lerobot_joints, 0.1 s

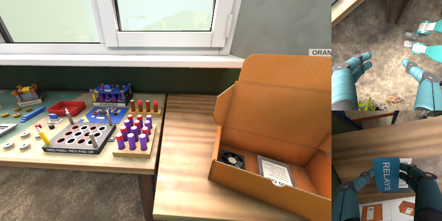R joints -50 47 74 48 73 -94 -127, -253 -747 139, -1 8 -100, 82 57 4, 51, tips 0 -34 145, 12 34 146, -12 34 147. L joints 68 51 -58 129 71 -92 93, 354 100 142, 6 -11 -99, -99 -11 -4, 67, tips 0 43 145, 12 -42 146, -12 -41 146. Torso joints 458. Base. Head -46 30. Camera 169 -65 309, 60 -62 -50, -72 -70 0
{"right_j1.pos": -50.1, "right_j2.pos": 46.6, "right_j3.pos": 73.6, "right_j4.pos": 48.2, "right_j5.pos": 73.2, "right_j6.pos": -94.1, "right_j7.pos": -127.1, "right_grip.pos": 40, "right_thumb_x.pos": 0.0, "right_thumb_y.pos": -34.1, "right_thumb_z.pos": 145.4, "right_index_x.pos": 11.5, "right_index_y.pos": 33.6, "right_index_z.pos": 146.5, "right_middle_x.pos": -11.5, "right_middle_y.pos": 33.5, "right_middle_z.pos": 146.7, "left_j1.pos": 68.2, "left_j2.pos": 51.5, "left_j3.pos": -57.5, "left_j4.pos": 128.7, "left_j5.pos": 70.6, "left_j6.pos": -92.1, "left_j7.pos": 92.6, "left_grip.pos": 53, "left_thumb_x.pos": 0.0, "left_thumb_y.pos": 42.9, "left_thumb_z.pos": 145.4, "left_index_x.pos": 11.5, "left_index_y.pos": -41.7, "left_index_z.pos": 146.4, "left_middle_x.pos": -11.5, "left_middle_y.pos": -41.2, "left_middle_z.pos": 146.3, "t1.pos": 458.5, "forward.pos": 0.0, "left.pos": 0.0, "turn_left.pos": 0.0, "pan.pos": -45.8, "tilt.pos": 30.0}

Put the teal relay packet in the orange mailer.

{"right_j1.pos": -50.1, "right_j2.pos": 46.6, "right_j3.pos": 73.6, "right_j4.pos": 48.3, "right_j5.pos": 73.2, "right_j6.pos": -94.1, "right_j7.pos": -127.0, "right_grip.pos": 28, "right_thumb_x.pos": 0.0, "right_thumb_y.pos": -26.2, "right_thumb_z.pos": 144.2, "right_index_x.pos": 11.5, "right_index_y.pos": 27.2, "right_index_z.pos": 145.6, "right_middle_x.pos": -11.5, "right_middle_y.pos": 27.1, "right_middle_z.pos": 145.8, "left_j1.pos": 68.2, "left_j2.pos": 51.5, "left_j3.pos": -57.5, "left_j4.pos": 128.6, "left_j5.pos": 70.6, "left_j6.pos": -92.1, "left_j7.pos": 92.6, "left_grip.pos": 54, "left_thumb_x.pos": 0.0, "left_thumb_y.pos": 43.1, "left_thumb_z.pos": 145.4, "left_index_x.pos": 11.5, "left_index_y.pos": -42.0, "left_index_z.pos": 146.4, "left_middle_x.pos": -11.5, "left_middle_y.pos": -41.6, "left_middle_z.pos": 146.3, "t1.pos": 458.4, "forward.pos": 17.6, "left.pos": 32.8, "turn_left.pos": 0.0, "pan.pos": -45.8, "tilt.pos": 30.0}
